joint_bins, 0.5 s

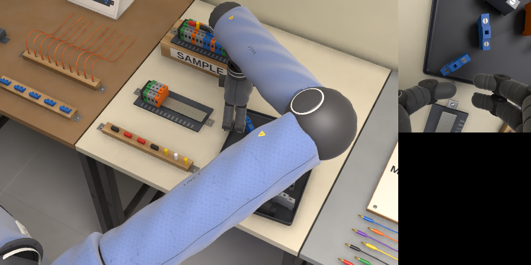R joints 114 19 -117 98 -69 20 -46, 778 -31 890, -1 -1 -100, -84 -55 1, 21, tips 0 -23 158, 15 21 160, -15 21 160. Torso joints 574. Base. Camera 27 -706 2181, 40 44 -80, 72 -69 -2

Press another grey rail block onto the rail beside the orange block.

132 156 115 124 128 127 107 36 128 128 128 128 128 128 128 128 128 127 128 128 128
